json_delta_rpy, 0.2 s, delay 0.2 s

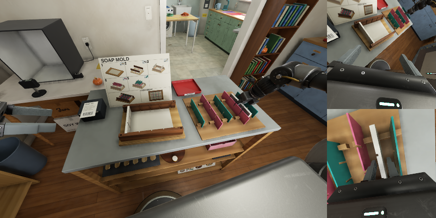R 488 -624 43, 33 -2 -94, -7 -100 0, 30. L 397 226 311, 23 -74 -63, -82 -50 29, 110. Base. Camera 126 -22 560, 65 -19 -74, -28 -96 0

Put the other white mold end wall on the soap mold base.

{"right": {"position": {"x": 0.2, "y": -0.1, "z": -0.4}, "grip": 0.00}}
